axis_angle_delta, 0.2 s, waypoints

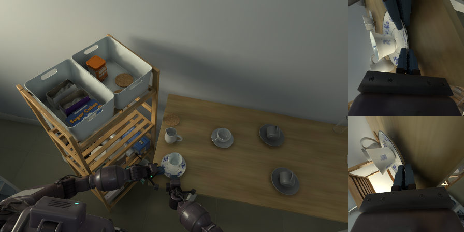R 492 -336 66, 84 16 -51, -50 -12 -86, 4. L 521 -260 67, 45 -73 -52, -27 45 -85, 4. Camera 0 -292 1402, 56 1 -83, 16 -98 9

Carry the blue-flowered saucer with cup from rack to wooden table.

right position: 0.0 0.0 0.2; rotation: -0.02 0.90 0.44 1.1; gripper: 1.4
left position: 0.2 -0.2 0.2; rotation: 0.97 0.22 0.06 1.0; gripper: 1.4
